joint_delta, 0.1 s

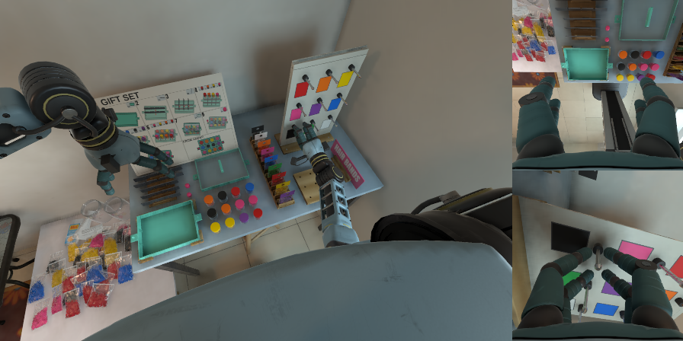R joints -1 -7 31 76 114 -34 -139, 556 -349 129, 100 0 0, 0 26 97, 16, tips 19 -16 131, 19 16 131, -19 15 131, -19 -15 130. L joints 89 50 -88 117 -90 91 -22, 414 156 312, 0 0 -100, 0 -100 0, 112, tips 19 66 131, 19 -66 131, -19 -66 131, -19 66 131. Torso joints 779. Base. Camera 116 -21 722, 47 -16 -87, -32 -95 0

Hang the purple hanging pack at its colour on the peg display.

R495499500506500500502501t500499499i500500500m500501500r500499500 L500500500500500500500500 B500500500
